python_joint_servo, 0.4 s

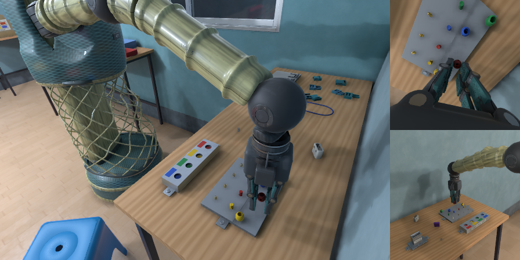R joints 103 27 -10 34 5 -68 66, 925 -692 61, 0 1 -100, 99 -11 0, 18. Torso joints 589. Camera 888 -1018 465, -25 78 -57, 96 25 -7
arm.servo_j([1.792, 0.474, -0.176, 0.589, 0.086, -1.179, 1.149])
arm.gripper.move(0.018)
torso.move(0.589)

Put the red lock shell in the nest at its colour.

arm.servo_j([1.956, 0.453, -0.175, 0.888, 0.003, -1.024, 0.891])
arm.gripper.move(0.014)
